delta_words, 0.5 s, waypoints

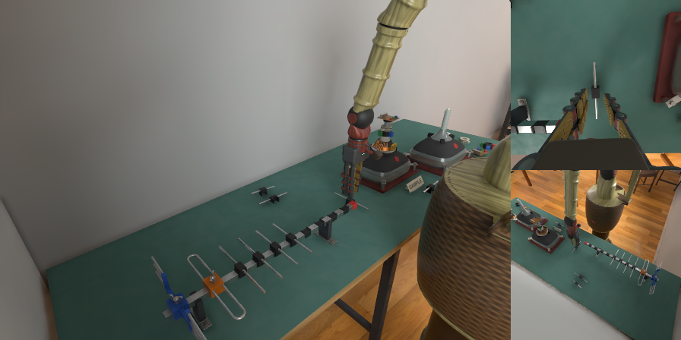R 325 599 954, -1 100 0, 78 1 62, 34. Base. Camera 1432, -2 47 88, 100 5 0

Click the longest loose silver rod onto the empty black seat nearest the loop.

R left 1 down 22 tipaway 1 B500500500
